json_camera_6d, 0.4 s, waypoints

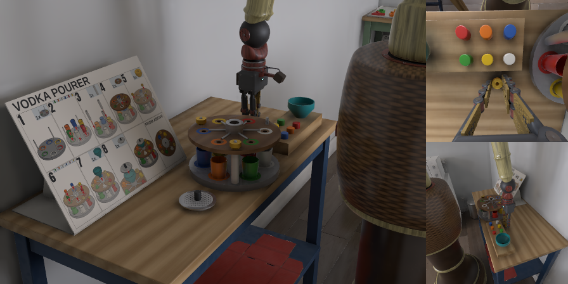R 114 -40 1541, 1 92 40, -49 35 -80, 26. Camera 1448, -1 -91 -41
{"arm": {"position": [0.114, -0.040, 1.541], "rotation": [0.870, 0.192, -0.453, -0.492, 0.353, -0.796], "gripper": 0.026}}

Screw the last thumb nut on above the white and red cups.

{"arm": {"position": [0.114, -0.094, 1.514], "rotation": [0.951, 0.120, -0.285, -0.309, 0.385, -0.870], "gripper": 0.022}}
